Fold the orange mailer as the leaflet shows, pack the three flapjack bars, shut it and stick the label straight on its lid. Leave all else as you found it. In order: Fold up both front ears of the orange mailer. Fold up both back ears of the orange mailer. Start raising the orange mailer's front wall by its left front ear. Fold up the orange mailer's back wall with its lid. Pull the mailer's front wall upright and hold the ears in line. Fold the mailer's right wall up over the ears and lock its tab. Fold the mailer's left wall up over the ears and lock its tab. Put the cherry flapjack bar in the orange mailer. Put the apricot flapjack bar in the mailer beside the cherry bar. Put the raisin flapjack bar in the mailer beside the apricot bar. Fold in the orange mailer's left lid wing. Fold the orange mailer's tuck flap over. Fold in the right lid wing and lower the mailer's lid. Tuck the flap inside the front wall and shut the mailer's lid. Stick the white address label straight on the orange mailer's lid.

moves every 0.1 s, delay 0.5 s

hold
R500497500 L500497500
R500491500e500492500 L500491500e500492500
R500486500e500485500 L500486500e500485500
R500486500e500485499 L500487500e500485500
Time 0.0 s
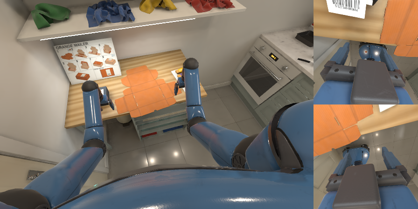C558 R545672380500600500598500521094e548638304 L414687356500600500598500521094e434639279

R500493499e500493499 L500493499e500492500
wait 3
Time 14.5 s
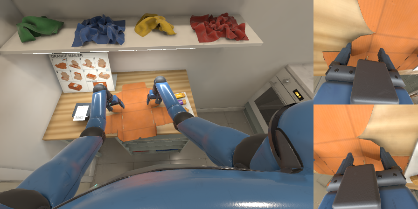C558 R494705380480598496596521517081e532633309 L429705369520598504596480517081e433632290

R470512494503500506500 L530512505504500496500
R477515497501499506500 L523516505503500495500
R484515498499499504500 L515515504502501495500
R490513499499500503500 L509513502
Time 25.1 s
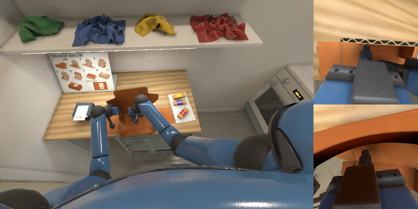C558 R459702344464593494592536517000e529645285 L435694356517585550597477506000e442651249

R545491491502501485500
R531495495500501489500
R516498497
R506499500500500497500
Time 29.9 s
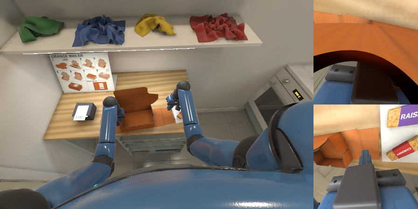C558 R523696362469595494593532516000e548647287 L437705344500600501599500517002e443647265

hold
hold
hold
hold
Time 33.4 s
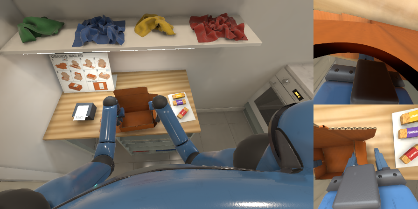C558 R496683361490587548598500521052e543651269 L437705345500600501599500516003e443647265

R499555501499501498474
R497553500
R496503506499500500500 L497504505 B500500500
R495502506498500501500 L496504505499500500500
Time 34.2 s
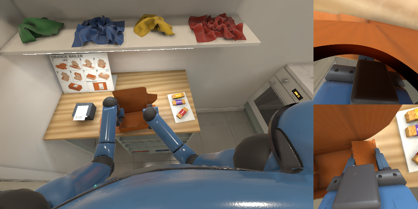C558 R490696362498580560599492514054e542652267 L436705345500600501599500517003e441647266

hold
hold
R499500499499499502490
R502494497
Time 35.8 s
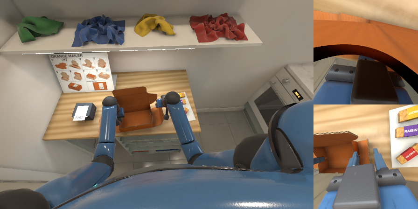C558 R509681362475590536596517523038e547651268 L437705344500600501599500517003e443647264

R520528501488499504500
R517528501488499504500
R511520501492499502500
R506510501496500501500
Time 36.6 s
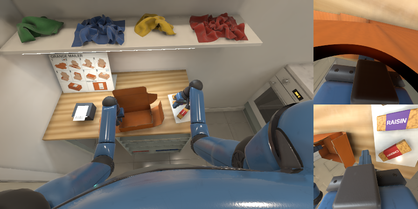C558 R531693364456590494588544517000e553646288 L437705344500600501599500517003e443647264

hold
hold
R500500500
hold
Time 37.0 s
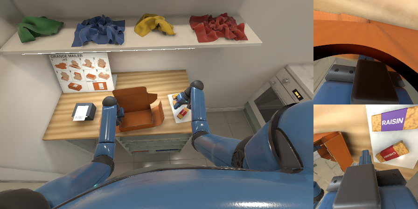C558 R533695364455589491588546516000e553646290 L437705344500600501599500517003e443647264

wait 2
R492514499503501501540 L501506500
R481526497506502503540 L501508500
R471522496507501505540 L501509500
R464512497506500507540 L500510500
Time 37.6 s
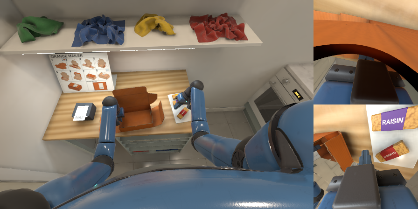C558 R533695364455589491588546516000e553646290 L437705344500600501599500517003e443647264

R462505498506499509537
R464500499507499510500
R467494499508499511500
R470488500508498511500
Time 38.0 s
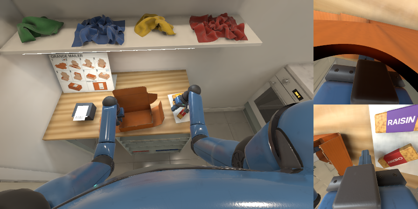C558 R527702363452588497586547517000e552647287 L437705344500600501599500517003e443647265

R473487500507498509500
R476487501507498508500
R477488501508498506500
R479490502509499504500
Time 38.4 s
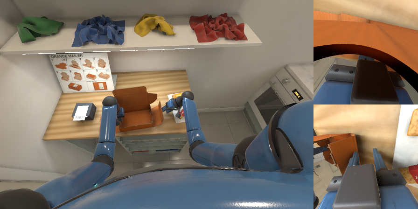C558 R512703362441581505579556524044e550649281 L437705345500600501599500517003e443647265

R480494501509501502500
R480497501509502498500
R483500501510504492500
R487501502510506489500
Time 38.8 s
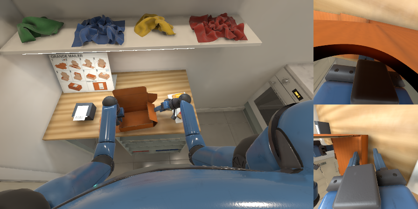C558 R500697361431571512570563533044e549650276 L437705345500600501599500517003e443647265

R493501502506505492500
R497500502502502497500
hold
hold
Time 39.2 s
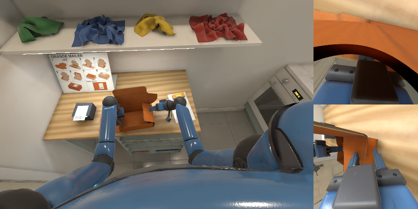C558 R492694361432569523571557540044e548651270 L437705345500600501599500517003e442647265

R500502502
hold
R498503502502503495500
R497504503506508486500
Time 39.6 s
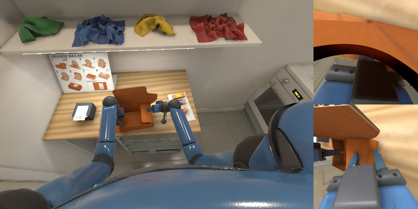C558 R490694361440573532579547541044e548652266 L437705345500600501599500517003e443647265

R496505503509513480500
R497506502509515478500
R498508501508514479500
R498510501505513481500
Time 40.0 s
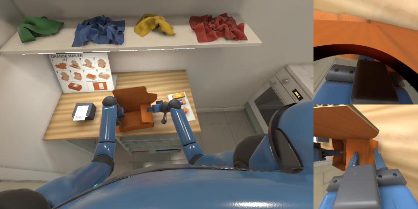C558 R490694361441573533579546540044e548652266 L437705345500600501599500517003e443647265

R499517501503510485497
R501528501502506491500
R503530501500503495500
R504521502499502498486
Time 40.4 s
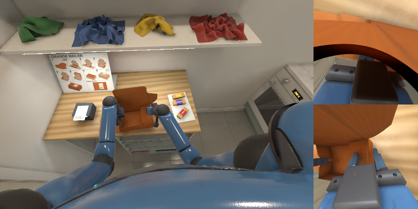C558 R489695361471581551595516527044e547652263 L437705345500600501599500517003e443647265

R505509503499501499463
R507500503
R508499503500500499490
R506501503500501497490
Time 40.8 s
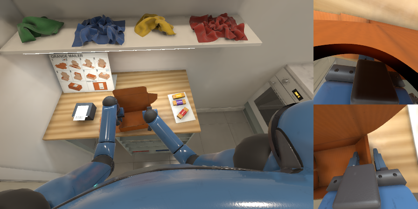C558 R488704360493581558599497515044e544652266 L437705345500600501599500517003e443647265

R503502503499501496504
R501501503
hold
hold
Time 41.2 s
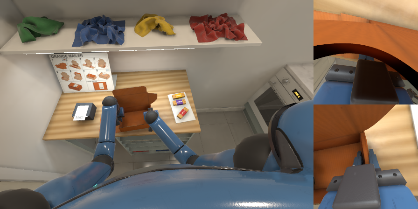C558 R490706360492581557599499515018e544652265 L437705345500600501599499517003e443647265

R500501502500500500500 L500501502500500500500
hold
hold
hold
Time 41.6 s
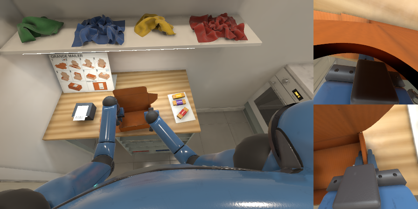C558 R491706360494582557599497515015e544652265 L437705345500600501599500517003e443647265

hold
R502503499
R504507500
R504510500
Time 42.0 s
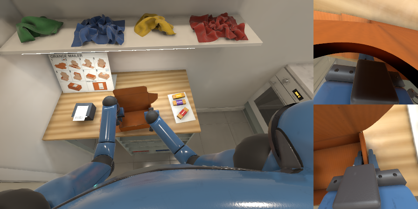C558 R491706360494582557599497515019e544652264 L437705344500600501599500516003e443647264

R502510500
R502514500
R503517500
R503519500500501499500
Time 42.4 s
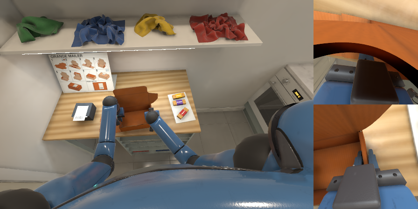C558 R492707360494582557599497515019e544652264 L437705344500600501599500516002e443647264

R504520501
hold
hold
R504520502
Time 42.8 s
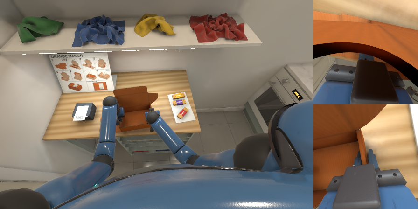C558 R492709361493582557599498515019e544652265 L437705345500600501599500517002e443647265

R504522502
R504523502
R504523502
R504523503
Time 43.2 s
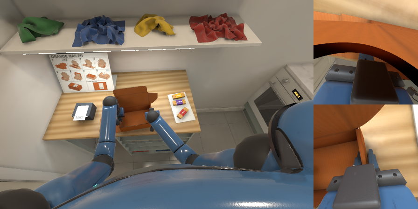C558 R492709361493584554599498516019e544652267 L437705345500600501599500517002e443647266

R505523503
hold
hold
R503511504506501499500
R502500504
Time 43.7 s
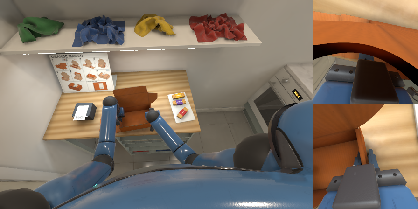C558 R491710361493584553599498516019e543651268 L437705345500600501599500517002e443647266

R500493504
R498490503505500499481
R497491501504500500500
R498495500
hold
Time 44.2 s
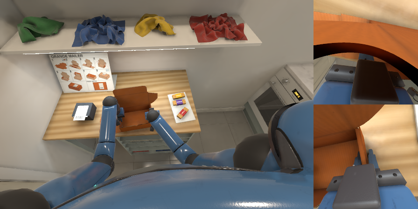C558 R492709360493585553599498516019e543651267 L437705345500600501599500517002e443647265

hold
hold
hold
R500500501
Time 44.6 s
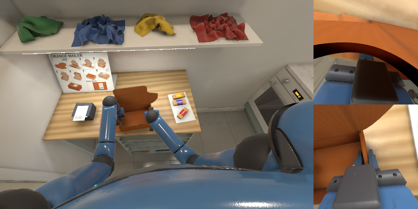C558 R491706360494582556599496515015e544652265 L437705344500600501599500516002e443647264

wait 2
R500500502501502498506 L500504500
R500500503501503497500 L500507500
R500501503
R499503503 L500508499
R499506503
R499508502
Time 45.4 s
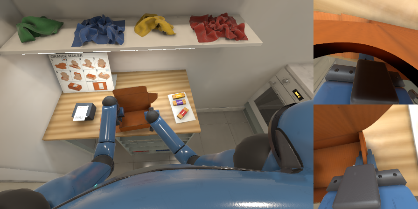C558 R491706360493582557599498516013e544652264 L437705344500600501599500516002e443647264

R500512502
R501516502501502499510
R502519502
R503521502
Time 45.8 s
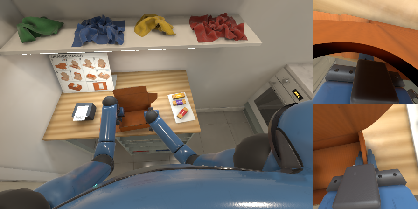C558 R491706361495582557599496515014e543652266 L436705345500600501599500517002e442647265

R504520502
R504520503
R505520503501502499491
R505520504
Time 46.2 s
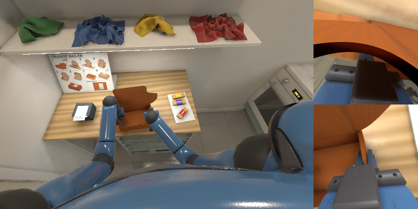C558 R490708362494581558599497515015e543652266 L436705346500600501599500517003e442647266

R505520504
hold
hold
hold
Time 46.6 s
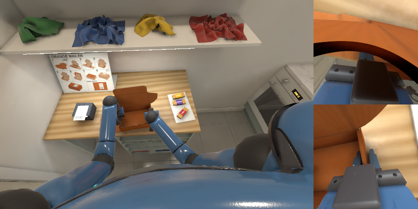C558 R491709362495583556599496515024e543651268 L437705346500600501599500517002e443647267

R504519504504501499500
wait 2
R503506503504501500495 L499505499499500500500
R505496503 L501502499498500500500
R515493505505502499500 L512502501
R528495506 L526501503
R535498504502501498500 L533502502
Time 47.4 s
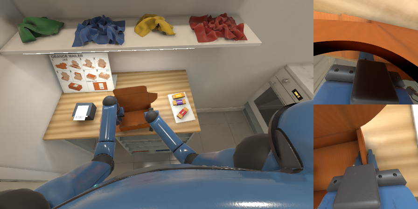C558 R491710362495584555599496515016e543651268 L436705346500600502599500517002e443647267

R534499504501502498500 L532501502499500500527
R521499504 L519501501
L506500500499500500531
L499499499
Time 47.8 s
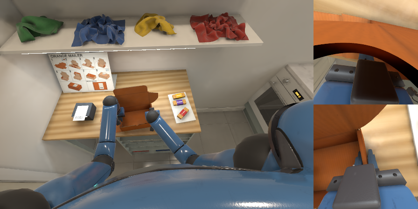C558 R494708360496582556599495514016e545652264 L439704344500600501599500517003e444647264

L499496500499500500520
R500502500 L499486500
L500476501
R502504500 L496475501
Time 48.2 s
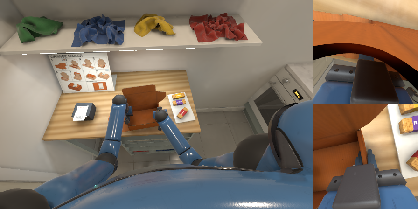C558 R506707362497582557599494514015e548652260 L450705346500600501599500517003e446646266

R501506500 L490479501501500498494
L482486500501500496500
R500504500 L476493499501500494488
L471498500501500493500
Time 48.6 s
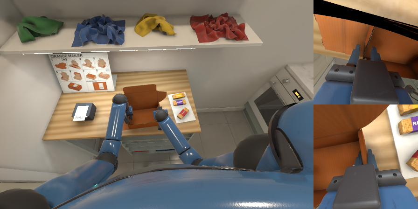C558 R507707363498582557599494512014e549652260 L451702346500600499599500517035e447646266

L466500500501500492492
L460500499501500491500
L456501498501500490494
L457507498502500489500
